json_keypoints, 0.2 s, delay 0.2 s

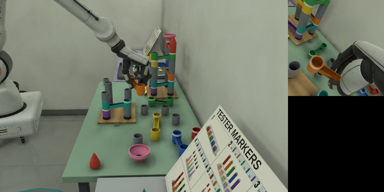R 620 43 174, 2 -1 -100, 100 3 2, 17, tips 21 45 176, 34 82 178, 9 84 177, -14 61 80, -31 60 72. Base. Camera 359 -988 556, 26 89 -38, 96 -28 0
{"arm": {"points": [618.0, 43.7, 293.6, 601.4, 42.3, 173.3, 638.3, 43.2, 173.9], "thumb": [21.0, 44.8, 176.4], "index": [33.6, 82.2, 178.4], "middle": [8.7, 84.0, 177.4], "ring": [-14.3, 61.2, 79.7], "little": [-31.4, 59.7, 72.2]}, "base": [0.0, 0.0, 0.000]}

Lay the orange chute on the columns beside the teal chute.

{"arm": {"points": [604.9, 67.1, 289.4, 595.5, 67.2, 169.3, 617.4, 64.7, 169.6], "thumb": [22.5, 60.4, 171.7], "index": [31.9, 73.3, 175.4], "middle": [8.3, 77.9, 174.9], "ring": [-14.4, 61.6, 79.4], "little": [-30.8, 59.7, 72.4]}, "base": [-0.1, 0.3, 0.000]}
